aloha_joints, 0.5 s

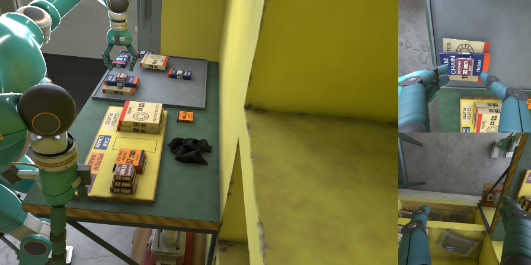R joints 131 127 -90 110 105 -102 -79, 340 -523 164, 0 -1 -100, 0 100 -1, 126, tips 0 -75 146, 12 74 147, -12 74 147. L joints 99 100 -57 136 -72 89 53, 362 280 101, 0 0 -100, 99 -16 0, 57, tips 0 38 145, 12 -37 146, -12 -37 146. Torso joints 377. Base. Camera 480 -931 654, 14 81 -57, 99 -11 9
[1.729, 1.744, -0.993, 2.370, -1.265, 1.555, 0.929, 0.45, 0.000, 0.038, 0.145, 0.012, -0.037, 0.146, -0.012, -0.037, 0.146, 2.279, 2.221, -1.571, 1.913, 1.837, -1.785, -1.381, 1.00, 0.000, -0.075, 0.146, 0.012, 0.074, 0.147, -0.012, 0.074, 0.147, 0.377, 0.000, 0.000, 0.000]

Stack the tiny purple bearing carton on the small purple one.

[1.656, 1.735, -1.027, 2.384, -1.351, 1.488, 0.927, 0.41, 0.000, 0.036, 0.145, 0.012, -0.036, 0.146, -0.012, -0.036, 0.146, 2.279, 2.221, -1.571, 1.913, 1.837, -1.785, -1.381, 1.00, 0.000, -0.075, 0.146, 0.012, 0.074, 0.147, -0.012, 0.074, 0.147, 0.377, 0.000, 0.000, 0.000]
